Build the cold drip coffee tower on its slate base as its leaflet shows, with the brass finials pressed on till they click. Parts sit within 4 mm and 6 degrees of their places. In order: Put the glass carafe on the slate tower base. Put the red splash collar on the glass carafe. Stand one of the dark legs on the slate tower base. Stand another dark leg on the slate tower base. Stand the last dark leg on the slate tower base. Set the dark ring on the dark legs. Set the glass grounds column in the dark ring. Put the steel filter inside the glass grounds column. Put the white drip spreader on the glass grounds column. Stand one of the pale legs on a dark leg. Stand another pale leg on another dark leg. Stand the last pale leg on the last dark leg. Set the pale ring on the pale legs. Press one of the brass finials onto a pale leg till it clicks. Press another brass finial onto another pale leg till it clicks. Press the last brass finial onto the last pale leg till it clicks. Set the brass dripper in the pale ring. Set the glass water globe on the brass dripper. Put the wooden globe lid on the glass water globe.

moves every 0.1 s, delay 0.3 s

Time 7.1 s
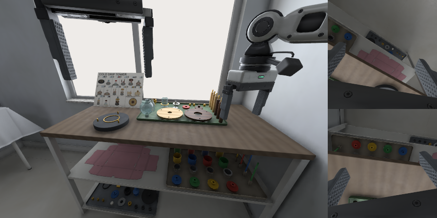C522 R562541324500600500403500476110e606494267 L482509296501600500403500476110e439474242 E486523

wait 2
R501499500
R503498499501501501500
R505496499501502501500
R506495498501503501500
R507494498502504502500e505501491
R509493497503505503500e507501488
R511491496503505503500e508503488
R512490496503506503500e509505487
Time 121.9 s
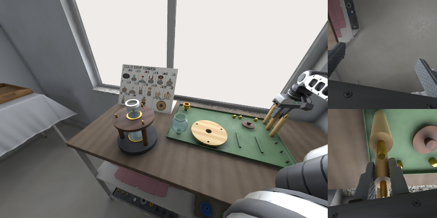C534 R651595362502599514401500514020e615538291 L411504247501600500436501423110e404483184 E469535

R500477500
R500468500
R489465499500499500500
R471467498e505506488
R457473496500499500500e507512485
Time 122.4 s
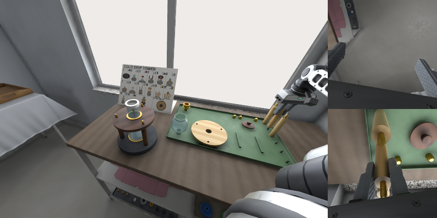C535 R651588362502599514401500513020e615538291 L411504247501600500436501423110e404483184 E469535

R450480495499498500500e506509487
R447484494499498501500e504506490
R445485494499498501500
R445485495500498501500
R445486495
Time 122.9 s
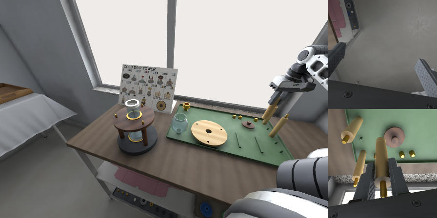C534 R632573360502599514401501511020e618541286 L411504247501600500436501423110e404483184 E469535

R445486494499498501500
R444486494499498501500
R444486495499498501500
R444485495499498501500
R444485495499498501500
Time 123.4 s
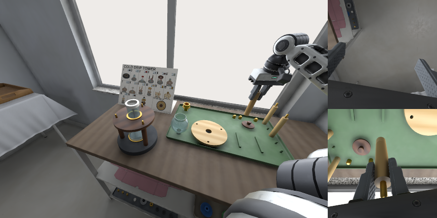C535 R603565357502599514400501508020e618541285 L411504247501600500436501423110e404483184 E469535

R445486494500498501500
R446486494500498501500
R446485495
R446485495500498500500e479481524
R446485495500498500500e476477524
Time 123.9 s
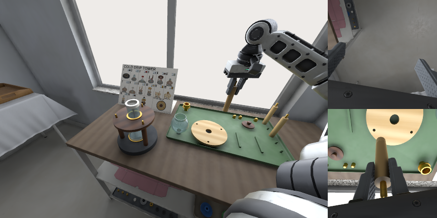C535 R573556355501599514400500505020e613535294 L411504247501600500436501423110e405483184 E469535

R446484495500498500500e473478524
R446485495500498501500e469480524
R446485495500498501500e467480522
R447485495e464479520
R447485495500498500500e461479518
